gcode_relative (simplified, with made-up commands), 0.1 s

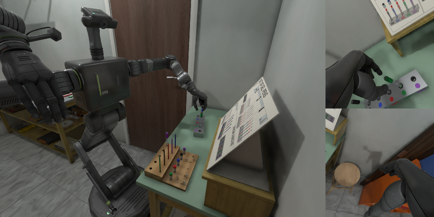R 370 -362 436, 0 0 -100, 100 0 0, 96, tips 15 -12 123, 21 106 124, 4 106 125, -13 107 122, -28 104 102. L 444 384 171, 6 2 -100, -93 -36 -6, 13, tips 15 -27 124, 15 -66 125, 6 -44 74, -10 -41 66, -21 -39 59. Base. Camera 797 -464 589, -56 72 -42, 79 61 -2

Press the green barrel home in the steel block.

T1 G91 G1 X-0.6 Y0.0 Z0.2
T2 G91 G1 X-0.6 Y0.3 Z-1.2 A0.0 B0.0 C0.0 S13.1
